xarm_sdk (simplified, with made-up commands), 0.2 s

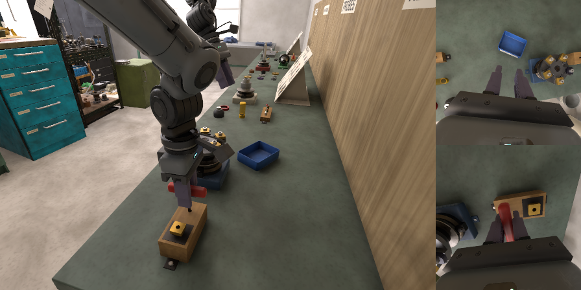R 366 -91 89, 3 2 -100, 2 -100 -2, 22. L 350 295 234, 47 -15 -87, -31 -95 0, 30. Base. Camera 526 -423 424, -24 84 -50, 96 28 1
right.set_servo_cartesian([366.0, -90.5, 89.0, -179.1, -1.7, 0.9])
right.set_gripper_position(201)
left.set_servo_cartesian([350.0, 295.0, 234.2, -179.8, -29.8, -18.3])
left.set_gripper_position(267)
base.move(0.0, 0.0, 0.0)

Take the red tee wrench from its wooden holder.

right.set_servo_cartesian([366.1, -90.5, 88.9, -179.1, -1.8, 0.9])
right.set_gripper_position(4)
base.move(0.0, 0.1, 0.0)
